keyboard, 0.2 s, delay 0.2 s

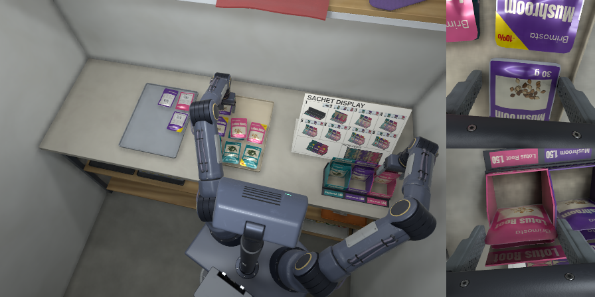R 617 1171 456, -5 100 -2, -97 -5 22, 80. L -60 1280 869, 0 100 0, -98 0 18, 86. Base. Camera 1305, -5 89 45, 100 5 0

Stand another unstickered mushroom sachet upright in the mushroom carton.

R> a1 f6 w1 k1 l2 x2 L> a1 f4
